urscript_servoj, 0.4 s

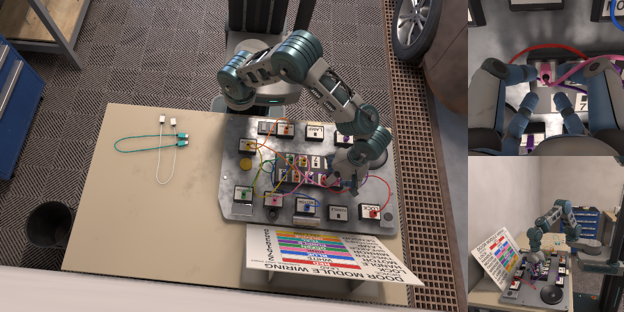R joints 11 -68 30 92 1 60 -168, 454 319 73, 0 -3 -100, -72 -69 2, 39, tips 0 -29 157, 32 0 158, 0 29 157, -29 0 157. Torso joints 593. Base. Camera 830 6 1074, -38 -3 -93, -11 99 1
servoj([0.1842, -1.1836, 0.5239, 1.5986, 0.0255, 1.0422, -2.9267])
rq_move(193)
set_thumb([0.000, -0.029, 0.157])
set_index([0.032, 0.000, 0.158])
set_middle([0.000, 0.029, 0.157])
set_ring([-0.029, 0.000, 0.157])
set_torso([0.593])
set_base([0.000, 0.000, 0.0000])

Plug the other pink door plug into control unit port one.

servoj([0.2209, -1.2211, 0.3971, 1.6317, 0.0210, 1.0515, -2.9216])
rq_move(188)
set_thumb([0.000, -0.031, 0.157])
set_middle([0.000, 0.030, 0.158])
set_ring([-0.029, 0.000, 0.158])
set_base([0.000, 0.000, -0.0002])
